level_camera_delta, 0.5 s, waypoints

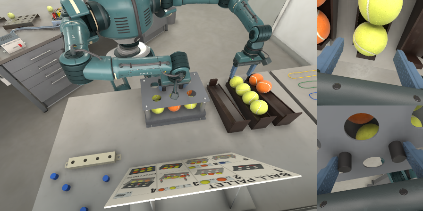R 36 486 490, -6 90 43, -99 0 -13, 99. L 387 524 595, -1 100 0, -99 -1 -13, 79. Base. Camera 626, -4 79 62, 100 6 0

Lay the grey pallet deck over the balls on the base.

R500511500500500500490 L500500500 B500500500
